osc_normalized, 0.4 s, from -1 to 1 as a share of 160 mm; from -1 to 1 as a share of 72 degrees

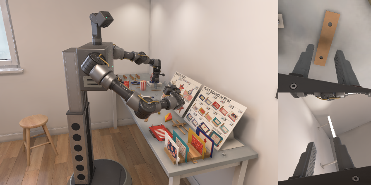R 542 35 288, -23 91 35, -92 -32 24, 32. L 514 696 36, 0 0 -100, 11 -99 0, 37. Base. Camera 333 -1393 731, 0 94 -34, 100 0 1

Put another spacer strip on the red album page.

[0.000, 0.000, 0.000, 0.000, 0.000, 0.000, 0.43, -0.005, 0.004, -0.125, -0.002, -0.007, -0.007, 0.32, 0.000, 0.000, 0.000]
